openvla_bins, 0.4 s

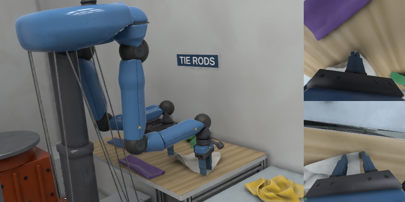R 243 307 1585, 11 97 23, -57 25 -78, 44. L 93 251 1732, 10 97 22, 18 -23 96, 3. Base. Camera 1544, -9 -97 -22

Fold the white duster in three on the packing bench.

128 136 129 128 128 128 119 128 128 128 128 128 128 0 128 128 128
